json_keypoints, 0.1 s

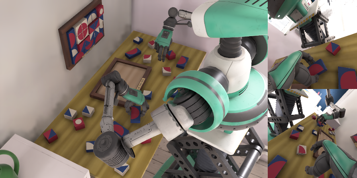R 424 -257 83, 1 1 -100, -21 98 1, 56, tips 15 12 124, 24 82 126, 6 83 125, -10 40 66, -21 39 59. L 321 126 49, 1 -1 -100, 80 60 0, 39, tips 15 -19 124, 24 -72 126, 6 -73 125, -10 -41 62, -21 -39 56. Base. Camera -163 788 1045, 42 -56 -72, -79 -61 1
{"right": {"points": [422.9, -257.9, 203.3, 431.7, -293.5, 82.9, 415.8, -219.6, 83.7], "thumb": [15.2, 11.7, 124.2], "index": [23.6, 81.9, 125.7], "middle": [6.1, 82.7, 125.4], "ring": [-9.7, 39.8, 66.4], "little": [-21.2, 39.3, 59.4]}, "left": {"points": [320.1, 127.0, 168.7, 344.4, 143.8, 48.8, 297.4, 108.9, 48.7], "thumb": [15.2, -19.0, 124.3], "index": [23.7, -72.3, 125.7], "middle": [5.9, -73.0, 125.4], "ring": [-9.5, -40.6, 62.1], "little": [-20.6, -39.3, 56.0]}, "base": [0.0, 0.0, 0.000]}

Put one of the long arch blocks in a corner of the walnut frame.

{"right": {"points": [411.3, -273.6, 199.9, 429.1, -306.0, 79.7, 392.8, -239.7, 80.2], "thumb": [15.1, 11.8, 124.4], "index": [23.6, 82.1, 125.7], "middle": [6.0, 82.8, 125.4], "ring": [-9.7, 39.8, 66.5], "little": [-20.6, 39.3, 59.4]}, "left": {"points": [349.7, 123.0, 179.4, 365.6, 138.2, 59.5, 335.4, 106.8, 59.4], "thumb": [16.2, -32.7, 121.4], "index": [23.5, -63.5, 123.7], "middle": [5.9, -66.2, 123.3], "ring": [-9.5, -40.6, 59.1], "little": [-20.1, -40.0, 54.6]}, "base": [0.0, 0.0, 0.001]}
